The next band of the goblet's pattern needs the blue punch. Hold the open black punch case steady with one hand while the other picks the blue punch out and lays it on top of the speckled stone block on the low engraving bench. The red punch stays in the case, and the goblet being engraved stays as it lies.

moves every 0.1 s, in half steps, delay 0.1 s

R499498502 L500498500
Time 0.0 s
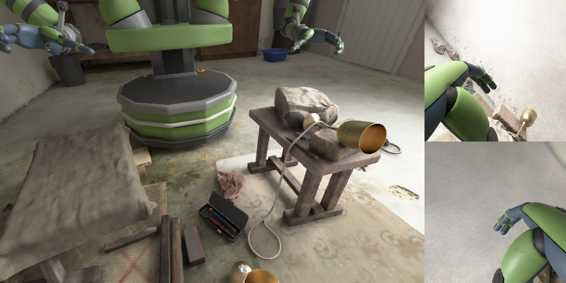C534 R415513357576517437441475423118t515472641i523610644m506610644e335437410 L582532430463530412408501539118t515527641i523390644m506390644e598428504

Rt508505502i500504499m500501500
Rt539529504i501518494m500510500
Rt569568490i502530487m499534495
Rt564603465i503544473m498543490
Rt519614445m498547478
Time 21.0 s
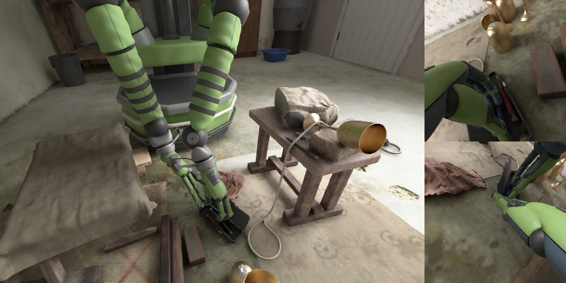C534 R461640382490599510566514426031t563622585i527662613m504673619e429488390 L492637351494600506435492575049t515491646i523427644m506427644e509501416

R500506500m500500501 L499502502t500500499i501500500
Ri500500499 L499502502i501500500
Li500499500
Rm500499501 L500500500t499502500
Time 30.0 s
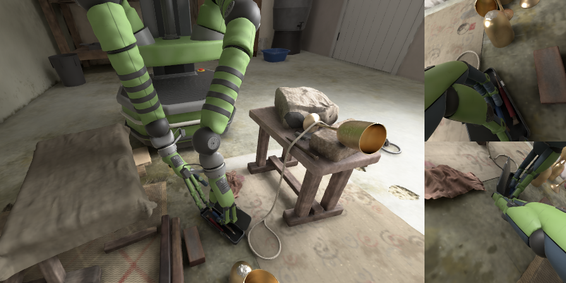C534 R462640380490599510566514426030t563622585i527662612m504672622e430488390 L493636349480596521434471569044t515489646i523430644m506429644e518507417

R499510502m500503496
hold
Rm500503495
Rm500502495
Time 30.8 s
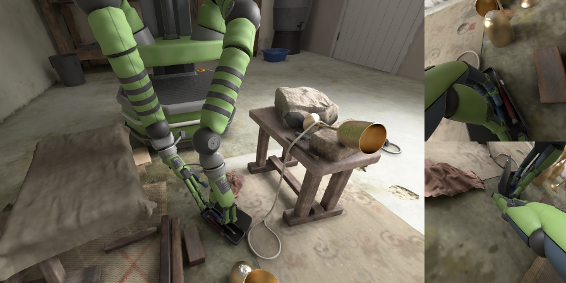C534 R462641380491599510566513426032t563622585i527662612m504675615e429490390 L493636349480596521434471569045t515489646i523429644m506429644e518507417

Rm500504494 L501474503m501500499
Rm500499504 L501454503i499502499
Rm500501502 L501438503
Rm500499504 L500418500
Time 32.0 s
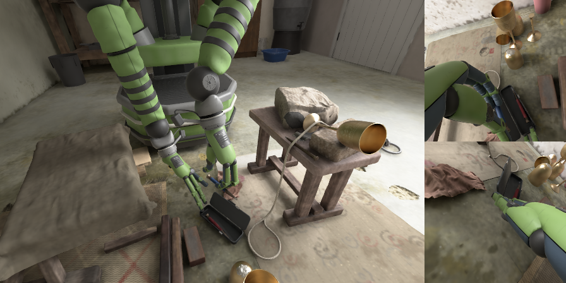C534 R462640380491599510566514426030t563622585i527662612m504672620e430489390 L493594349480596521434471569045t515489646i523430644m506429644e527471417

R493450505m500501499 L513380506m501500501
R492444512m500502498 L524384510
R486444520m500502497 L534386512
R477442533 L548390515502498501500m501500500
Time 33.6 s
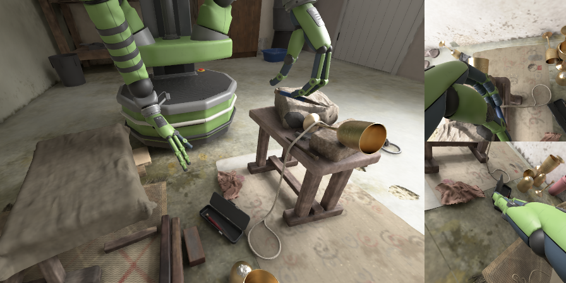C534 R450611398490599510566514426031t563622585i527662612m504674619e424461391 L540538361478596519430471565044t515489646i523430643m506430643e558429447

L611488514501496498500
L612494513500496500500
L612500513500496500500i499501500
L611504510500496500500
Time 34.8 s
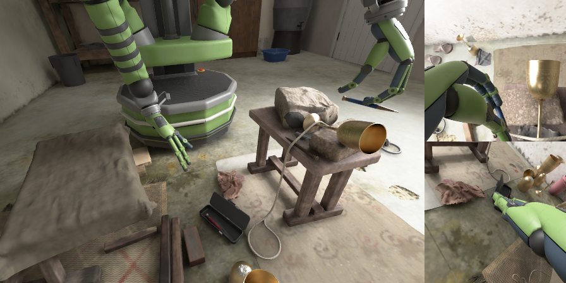C534 R450611398490599510566514426031t563622585i527662612m504674619e424461391 L583547364477596519427470561044t515489646i523430644m506430643e574439455

L508538497
L504522497
L501508498
hold
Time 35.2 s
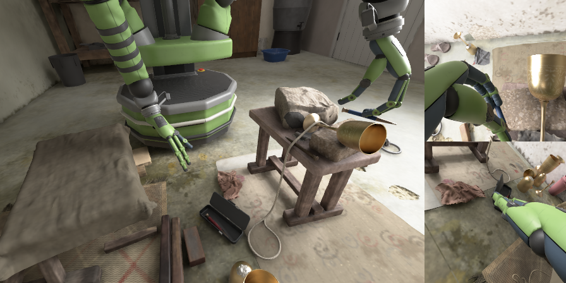C534 R450611398490599510566514426031t563622585i527662612m504674619e424461391 L585553363477596519427471561044t515489646i523430644m506430643e575443452

hold
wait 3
L497496501i498500500
hold
hold
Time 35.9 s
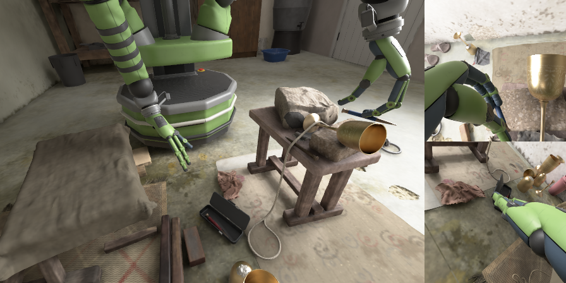C534 R450611398490599510566514426031t563622585i527662612m504674619e424461391 L584554363478596518427471561044t515489646i523430644m506429644e575443452

hold
L499504502
L500510500i499500500
L500518500
L500522500
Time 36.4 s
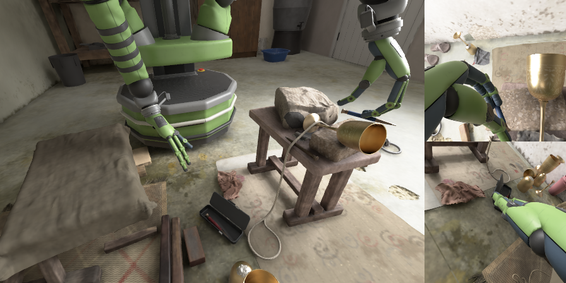C534 R450611398490599510566514426031t563622585i527662612m504674619e424461391 L584554363478596518427471561045t515489646i523429644m506429644e575444452

L500524500
L500522500
L500520500i499500499
L500516500m501501501
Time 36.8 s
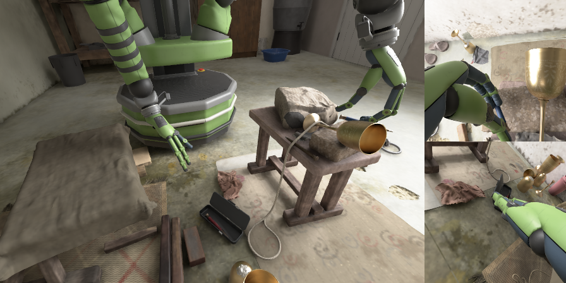C534 R450611398490599510566514426031t563622585i527662612m504674619e424461391 L584559363477596518427471561045t515489646i523429644m506429644e575446451

L500510500i499501499
hold
hold
L499498502m502501499
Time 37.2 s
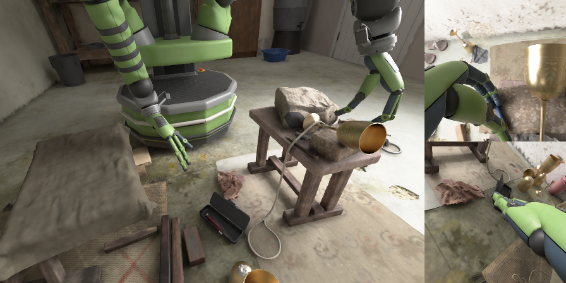C534 R450611398490599510566514426031t563622585i527662612m504674619e424461391 L584561362478596518427471561044t515489646i523430643m506429645e575448450

Li499500500
hold
hold
hold
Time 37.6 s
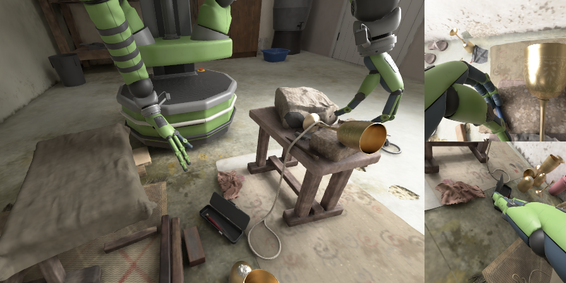C534 R450611398490599510566514426031t563622585i527662612m504674619e424461391 L584561363478596518427471561044t515489646i524430643m506430644e575448450

Li498500501m501500500
Lt500499500m501502500
L500498500t500498500i499501500m500501500
L501500498t500494501i499503499m500503499
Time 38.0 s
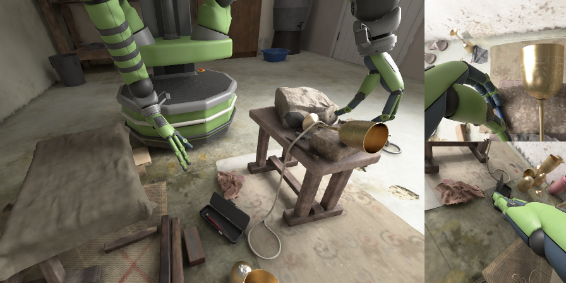C534 R450611398490599510566514426031t563622585i527662612m504674619e424461391 L584561362478596518427471561044t515489646i523430644m506430644e575448450

L504502497t500490501i499506498m500504499
L504500495m500504499
L506500496t500494500i499505499
L504500495t500495500i500505499m500503500
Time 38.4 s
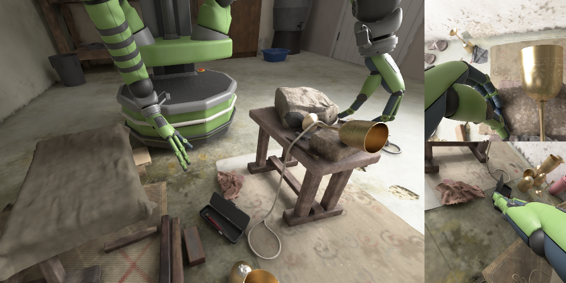C534 R450611398490599510566514426031t563622585i527662612m504674619e424461391 L585562362478596518427471561031t515480647i523434643m506434643e575449450

L506500496t500496500i500505500m500503500
L504500495t500496500i500505500m500504500
L504500495t500496500i499504500m500504500
L504500495t500494500i499505499m500504500
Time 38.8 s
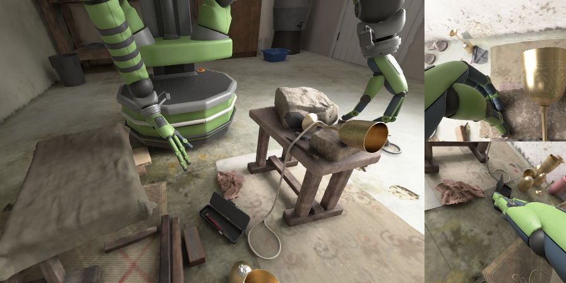C534 R450611398490599510566514426031t563622585i527662612m504674619e424461391 L586562361477596518427471561022t515475647i523439643m506438643e575450449

Lt500494500i499505499m500504500
Lt500495500m501504500
Lt500495500i500504500
Li500504499m501503499
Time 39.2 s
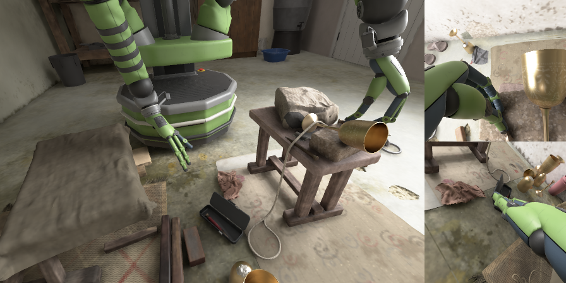C534 R450611398490599510566514426031t563622585i527662612m504674619e424461391 L587562361477596519427471561013t515471647i522443642m505442643e575451449

Lm500503499
Lt500499500i499502500m500502500
L499496502495500493500t500501499i500500501m500501500
L496494503487500485500t500503499
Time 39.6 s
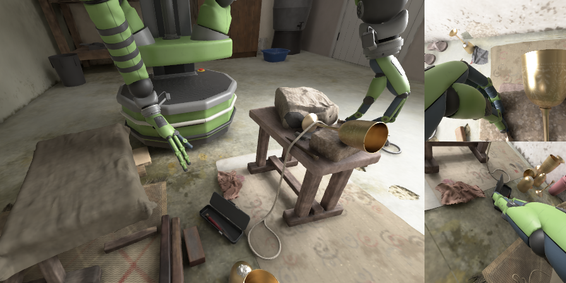C534 R450611398490599510566514426031t563622585i527662612m504674619e424461391 L587562361477596518427471561009t515469647i523446642m506444643e575451449

L493494505479500474500
L489492508474500467500t500503500i500499501m500500501
L488492510472500466500t500504500i500498500m500498501
L488492510470500465500t500504500i500498500
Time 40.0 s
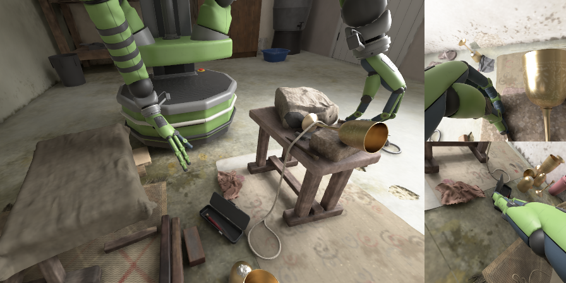C534 R450611398490599510566514426031t563622585i527662612m504674619e424461391 L587562361490599509424486563013t515472646i523445644m506444643e571443448

L488494510473500469500m500499500
L490494506476500472500
L492496503483500480500
hold
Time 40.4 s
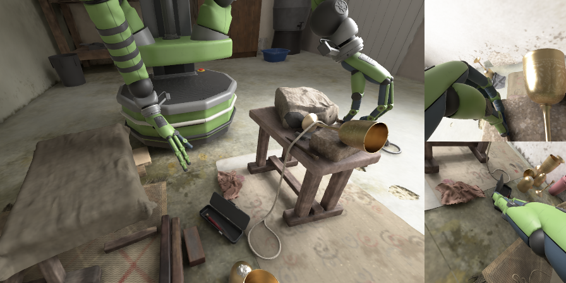C534 R450611398490599510566514426031t563622585i527662612m504674619e424461391 L586561361509599493424511564017t515475646i523443644m506443644e565437447

L498498499495500496500
hold
hold
L499490502
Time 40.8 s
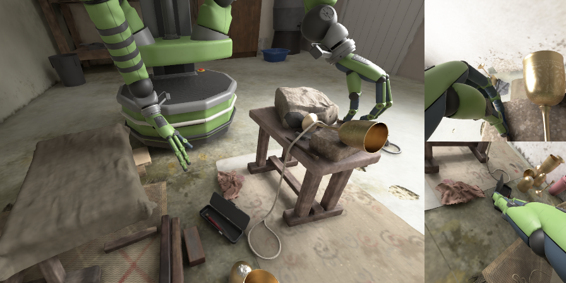C534 R450611398490599510566514426031t563622585i527662612m504674619e424461391 L586561361513598489424517563018t515475646i523443644m506443644e565437447

L499482502
L499470502
L500464500t500503500i500497500m500497500
L500450500t500509500i500492500m500492500
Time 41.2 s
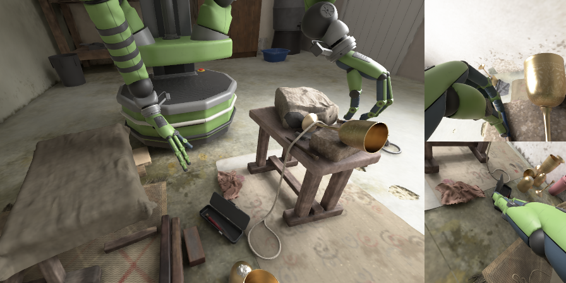C534 R450611398490599510566514426031t563622585i527662612m504674619e424461391 L586559361513598489424517563018t515475646i523443644m506443644e564436448

L499438502t500514500i500486500m500486500
L497422510495502496500t500517499i500483500m500483500
L497416521491506491500t500518498i500482500m500483500
L498426539484510483500t500518497i500483500m500483500
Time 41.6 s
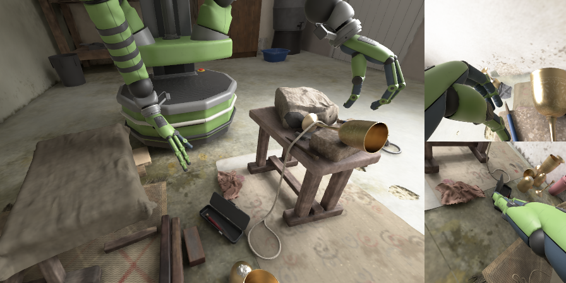C534 R450611398490599510566514426031t563622585i527662612m504674619e424461391 L586549362514598488425518563044t515488646i523429644m506429644e562429451

L497440552477514478500i500488500m500488500
L497454561475516474500
L494458562473518473500
L495462560472518475500
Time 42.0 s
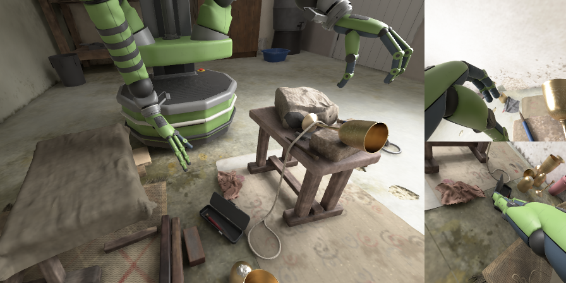C534 R450611398490599510566514426031t563622585i527662612m504674619e424461391 L586538369524594476432534565078t515505644i523412644m506412644e563421461

L492464556474518476500
L493468550477514480500
L495472542480512481500
L498480532485508486500
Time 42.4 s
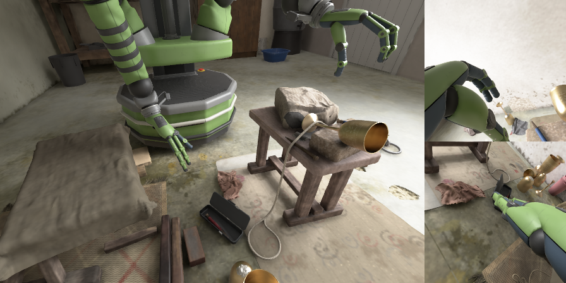C534 R450611398490599510566514426031t563622585i527662612m504674619e424461391 L586531377533585459445553565079t515506644i523412644m506412644e566418468

L497484523489506490500
L498490513494504495500
L499494506
hold
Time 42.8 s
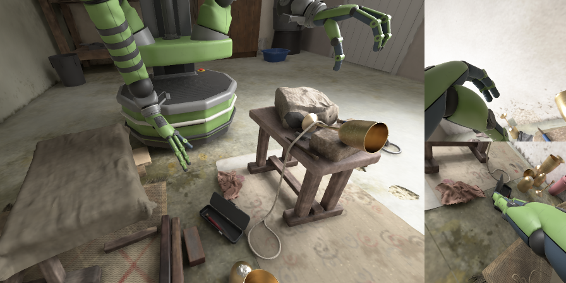C534 R450611398490599510566514426031t563622585i527662612m504674619e424461391 L586528381537579451452561563079t515506644i523412644m506412644e568417470

hold
hold
hold
hold
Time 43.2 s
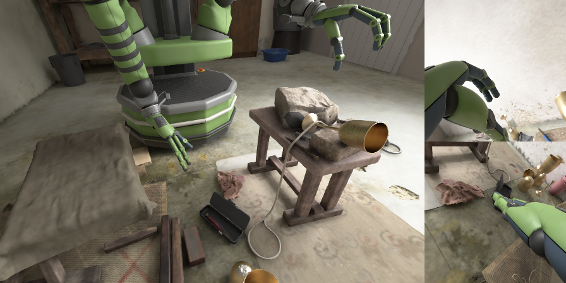C534 R450611398490599510566514426031t563622585i527662612m504674619e424461391 L586528382537579451452562563079t515506644i523412644m506412644e568418470

hold
hold
hold
hold
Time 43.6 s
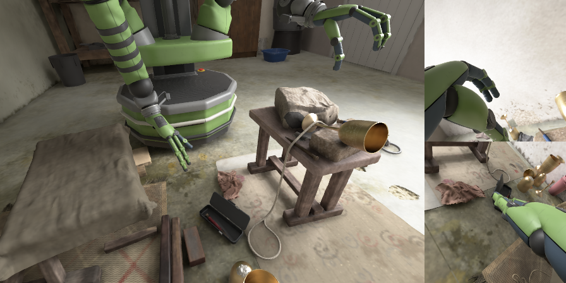C534 R450611398490599510566514426031t563622585i527662612m504674619e424461391 L586528382537579451452562563079t515506644i523412644m506412644e568418470

done
